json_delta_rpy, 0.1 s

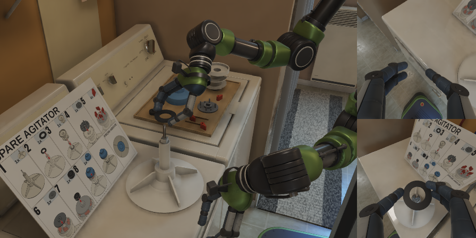R 573 277 260, 53 47 -71, 75 -65 12, 49, tips 0 -34 145, 12 27 146, -12 37 147. L 400 520 137, 39 31 -87, 62 -79 0, 36, tips 0 27 146, 12 -26 147, -12 -26 147. Base. Camera 341 1038 776, 21 -80 -56, -97 -26 1

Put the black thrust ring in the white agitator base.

{"right": {"position": {"x": 0.0, "y": 0.8, "z": -5.0}, "rotation": {"roll": -0.3, "pitch": -0.1, "yaw": 0.0}, "grip": 0.27}, "left": {"grip": 0.29}}
